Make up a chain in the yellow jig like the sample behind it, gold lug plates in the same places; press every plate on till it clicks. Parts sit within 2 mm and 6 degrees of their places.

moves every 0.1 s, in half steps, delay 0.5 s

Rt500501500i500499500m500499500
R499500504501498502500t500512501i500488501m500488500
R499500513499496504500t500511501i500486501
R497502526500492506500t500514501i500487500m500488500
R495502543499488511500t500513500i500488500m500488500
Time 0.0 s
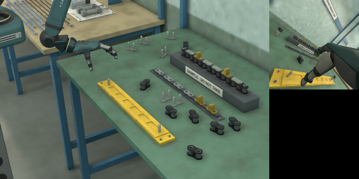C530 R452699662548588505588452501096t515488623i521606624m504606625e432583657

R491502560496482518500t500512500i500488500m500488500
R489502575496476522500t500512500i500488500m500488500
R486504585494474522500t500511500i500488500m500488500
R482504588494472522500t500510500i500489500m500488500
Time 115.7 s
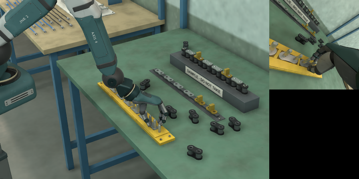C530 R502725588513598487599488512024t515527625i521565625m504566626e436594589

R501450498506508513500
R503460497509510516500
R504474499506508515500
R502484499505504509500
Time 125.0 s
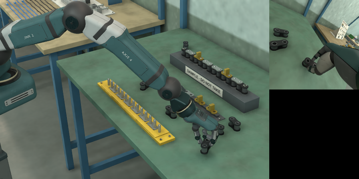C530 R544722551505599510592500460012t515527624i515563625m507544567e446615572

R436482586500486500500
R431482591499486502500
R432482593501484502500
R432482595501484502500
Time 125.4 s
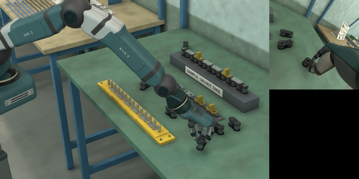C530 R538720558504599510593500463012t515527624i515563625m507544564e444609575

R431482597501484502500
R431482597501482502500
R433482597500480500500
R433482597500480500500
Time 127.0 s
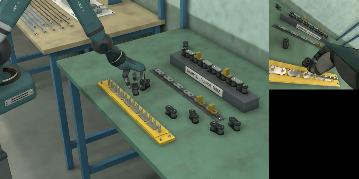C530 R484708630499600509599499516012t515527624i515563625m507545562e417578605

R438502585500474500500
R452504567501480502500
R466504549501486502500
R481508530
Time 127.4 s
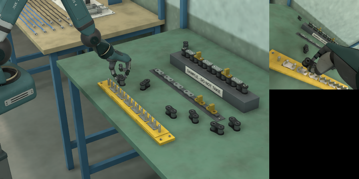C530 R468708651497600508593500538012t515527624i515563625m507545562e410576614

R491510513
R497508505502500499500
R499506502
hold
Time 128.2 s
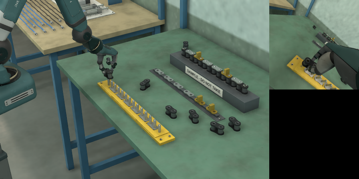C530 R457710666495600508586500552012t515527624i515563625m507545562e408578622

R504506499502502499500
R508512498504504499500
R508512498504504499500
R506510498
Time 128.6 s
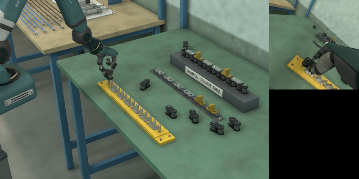C530 R457711666495600508586500552012t515527624i515563625m507545562e408578622

R501508498
R501508498
hold
R500502500
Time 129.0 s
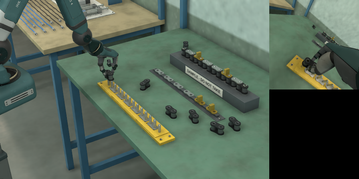C530 R458712666496599510587499550012t515527624i515563625m507545562e410579623

hold
hold
R500506500
R500514500500500500500
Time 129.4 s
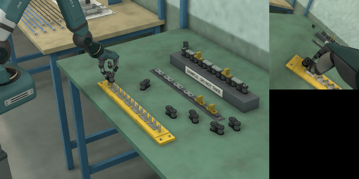C530 R458714666497599510587498549012t515527624i515563625m507545562e411581624

R500526500
R500532500
R499530498
R499522498t501506499i501494499
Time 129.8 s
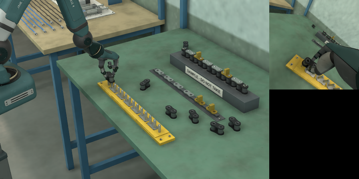C530 R458715666497599510587498550012t515527624i515563625m507545562e412581624

Rt500502500i500498500
R500500500t500499500i500501500
R500496500t500497500i500503500
R500496500t500495500i500505500
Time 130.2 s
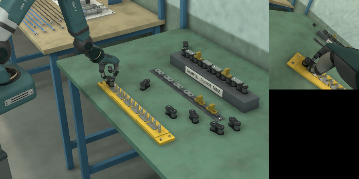C530 R458721666496599510587498550012t515527624i515563625m507545562e416585627

Rt500494500i500507500m500499505
Rt500498500m500499506
Rm500500507
Rm500500506
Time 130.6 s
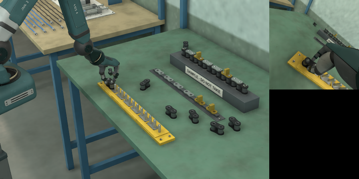C530 R458722666497599510587498550015t515525624i515565626m507545562e416586628

R500498500t500497500i500504499m500500505
R500490500t500496500
R502478501i500503500m499500502
R510466508499498498500
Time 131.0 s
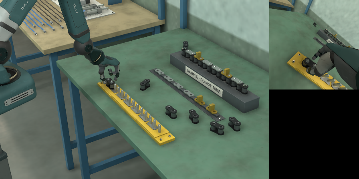C530 R458722666497599510587498550022t515521624i515572626m507544568e416586627

R522458519498494494500m500500501
R542468538499490490500
R561484556498486486500
R577496568497484482500
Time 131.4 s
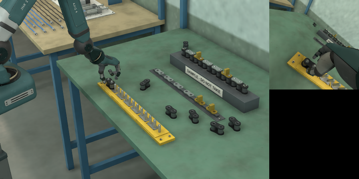C530 R458720666496599510587498550026t515519624i515575625m507544573e416585627

R584498575499484480500
R585498576501484479500
R583498575501486479500
R585498576501486479500
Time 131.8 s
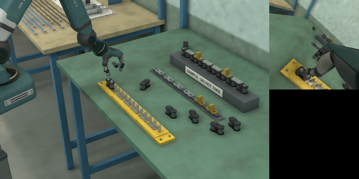C530 R466713673502600509583493555027t515518624i515576626m506544574e414583626

R585500576502488479500
R584500575502490479500
R582500573503490481500
R574498565503492481500
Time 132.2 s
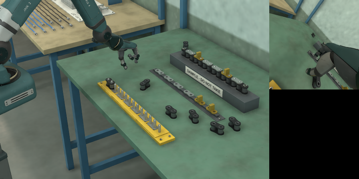C530 R482713686513599509576484563027t515518624i515576626m506544574e418590631

R560500554504494484500
R541500537503496489500
R525500522502498493500
R513498511503500495500
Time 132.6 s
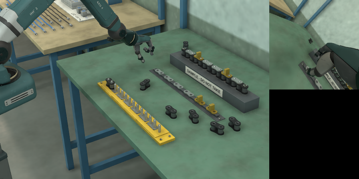C530 R500713702526596510567474569027t515518624i515576626m506544574e425601637

hold
hold
hold
B503500500
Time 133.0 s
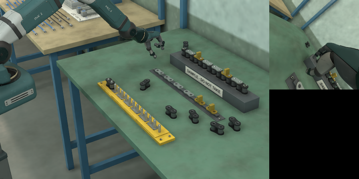C530 R512713712535593513562467572027t515518624i515576626m506544574e429612641

B513500501
B526500503
B540500506
B551500507
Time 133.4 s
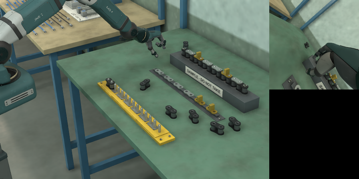C530 R513713713536592514561466571027t515518624i515576626m506544574e430613642

B560501508
B564501509
B564501508
R500500500 B562500507
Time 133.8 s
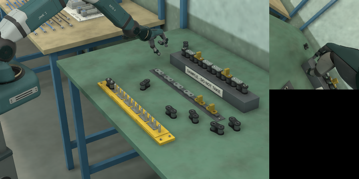C530 R517712718536592514561466571027t515518624i515576626m506544574e433613645

B556500507
B547500507
B534500505
B521500503
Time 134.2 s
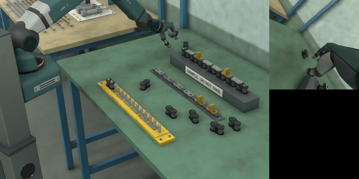C530 R531713741535592515559466573027t515518624i515576626m506544574e447613664

hold
hold
hold
hold
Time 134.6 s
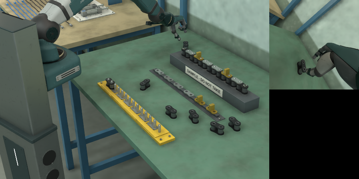C530 R544713761535593515558466574027t515518624i515576626m506544574e464613686

hold
R502504499499502504500t500497500i500503500
R504508499500504508500
R508518498498508517500
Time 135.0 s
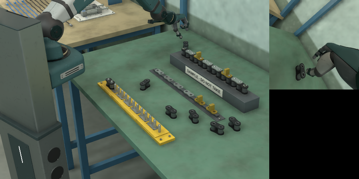C530 R544712763535592516557466574027t515518624i515576626m506544574e465613687

R510528499498512523500
R512530499501516527500
R512528499502516524500
R508522498501512518500
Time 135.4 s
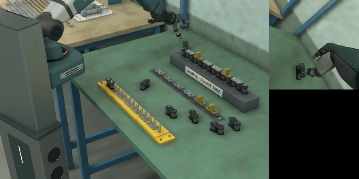C530 R544713763532593515559467574030t515516624i515578626m506544574e465613687

R504512499501508512500
R502504499
hold
R500500500500500500500
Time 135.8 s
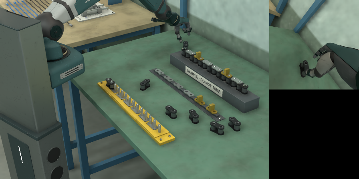C530 R546719762519597513570477568031t515515624i515579626m506544574e467617688

hold
R500502500
R501510502
R502518501
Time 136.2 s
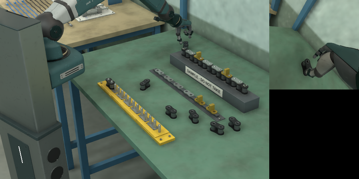C530 R547721762512598512575483564031t515515624i515579626m506544574e468621688

R502526501
R502528501
R504518501
R510508499
R520500499500502500500
R528500497500504500500
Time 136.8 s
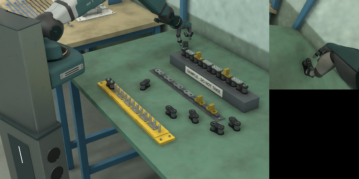C530 R547725763512598512575483564031t515515624i515579626m506544574e469624689

R532500497
R533500499
R530500502500502500500t501500500
R527498507
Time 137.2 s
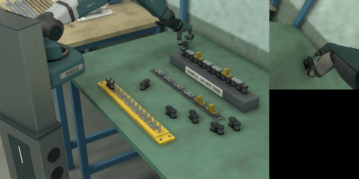C530 R549727763512598512575483564032t515515624i515579626m506544574e470627689

R518500505
R506500500
R497500497
R493498496500500500500t500505500i500495500
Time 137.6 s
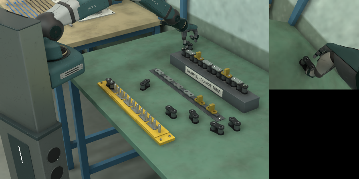C530 R555727762513599512576483562032t515514624i515579626m506544574e472631688

R489498499497500505500
R490496503492500510500t500501500i500499500
R489496507487498514500t500504499i500496499m500500499
R488496508486498516500t500502500i500499500m499500500
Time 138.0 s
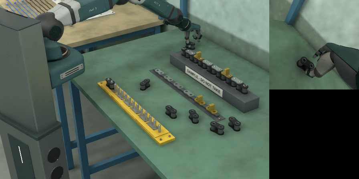C530 R558727763513599512577483562032t515514624i515579626m506544574e473635688

R488496508489498513500t500503500i500496500
R493496504492500510500t500506500i501493499m500500497
R496498501t499500500i500501500m501500500
Rm500500501
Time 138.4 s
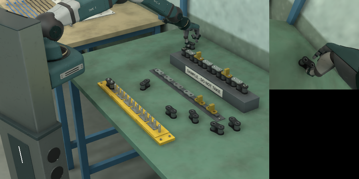C530 R555726763507600507577490563026t516518624i515575625m506544574e472635689

Rm500500502
hold
Rt500504500i499495500
R500504500
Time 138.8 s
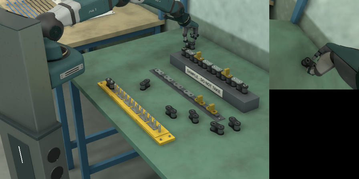C530 R553726764499600501577500564019t516523624i516569625m506544572e472637690

R498506501t500505500i500495500
Rt500504500i500494500
Rt500503500
Rt500503500i500494500
Rt500503501i500499500
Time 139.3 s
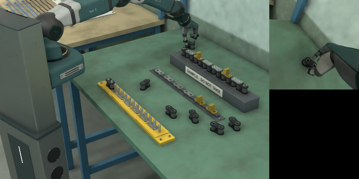C530 R553726764499600501577500563021t515522624i515572625m506544574e472638690

Rt500499500i500498499
Rt500503499i501494498m500500499
R500496500t500507498i501490498m500500497
R500490500t501508498i501492498
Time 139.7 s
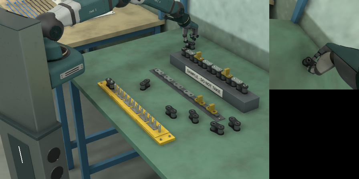C530 R553727764499600501577500564014t515526624i515566626m506544574e472638690

R500478500t501508498m500500497
R500470500t501509498i501493498m500500497
R500474500m500500497
Rm500500497
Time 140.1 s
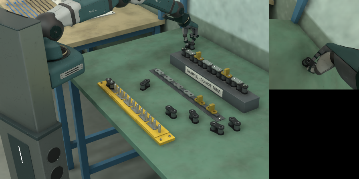C530 R553727764499600501577500564013t515526624i515564625m506544574e472638690

R500498500
Rm500500497
R499498498
R496494493m500500497
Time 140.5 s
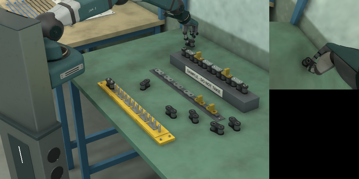C530 R553722764499600501577500564012t515527624i515564625m506544569e472634690

R490490484
R476482471
R463476456500502500500m500501498
R451468441
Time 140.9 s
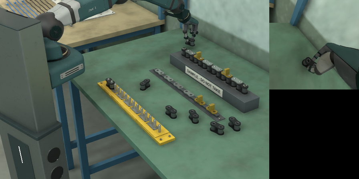C530 R553722764499600501577500564012t515527624i515564625m507544566e472634689

R441466429500504500500
R437462422501504502500
R435462420499504502500
R434468418499504502500
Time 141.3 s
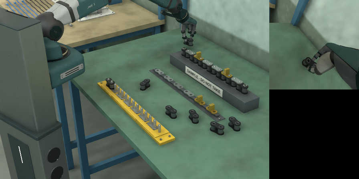C530 R548719759499600501578500563012t515527624i515564625m507544564e470622687

R434476416499506502500
R433486414499506502500
R432494417499506502500
R432498417501506502500
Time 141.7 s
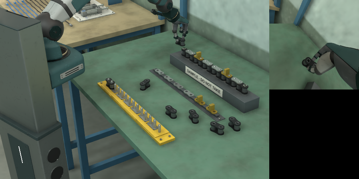C530 R538712745500600502579499561012t515527624i515564625m507545562e465606682

R431498415501506502500
R433498414499506502500
R436500418499506502500
R443500428501506502500
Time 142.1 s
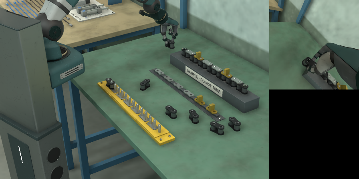C530 R522708726499600502582499558012t515527624i515564625m507545562e456588671

R453500442501506502500
R469500461
R483500474499502502500
R492500488
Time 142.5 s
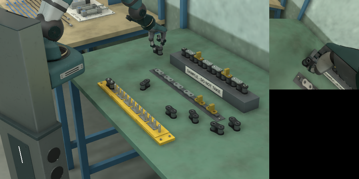C530 R509708711499600503584499554012t515527624i515564625m507545562e451581665

hold
R500500500500500500500
R502498499
hold
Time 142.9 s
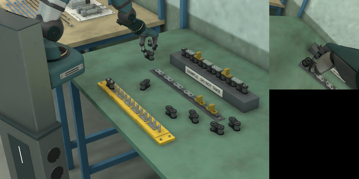C530 R500708701499600503586499551012t515527624i515564625m507545562e446576660

hold
hold
hold
hold
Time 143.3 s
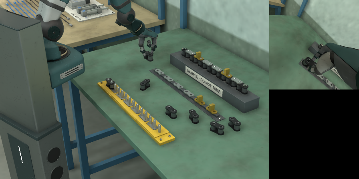C530 R500708699498600503586500551012t515527624i515564625m507545562e446576659

B497500500
B488500499
B474500497
R497496497 B459500495
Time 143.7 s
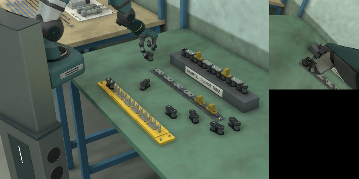C530 R500708699498600503586500551012t515527624i515564625m507545562e446576659

B448500493
B441501492
B437501491
B435501492
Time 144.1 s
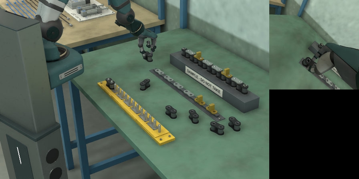C530 R498708698498600502586500551012t515527624i515564625m507545562e445576658

B437500494
B443500494
B452500494
B464500495
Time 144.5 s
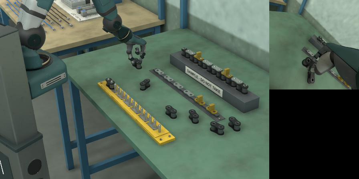C530 R483708676498600503587500549012t515527624i515564625m507545562e428576637

B478500497
hold
hold
hold
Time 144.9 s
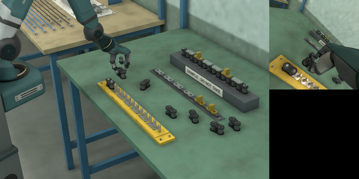C530 R469708658499600503588500547012t515527624i515564625m507545562e415576622

hold
hold
hold
hold
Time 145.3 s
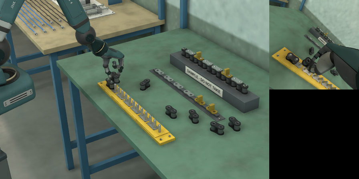C530 R465708652498600503589500547012t515527624i515564625m507545562e409576614

R500504500
R500510500
R500520500
R500524500
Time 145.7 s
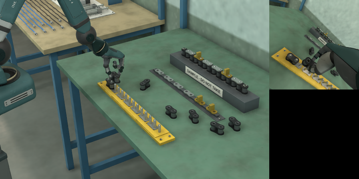C530 R465708652498600503588500547012t515527624i515564625m507545562e409576614

R498512501
R496496501
hold
hold
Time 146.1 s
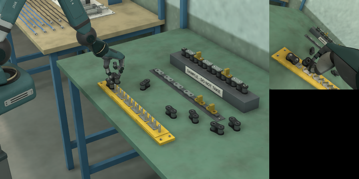C530 R465710652498600503588500547012t515527624i515564625m507545562e411577615

hold
hold
hold
hold
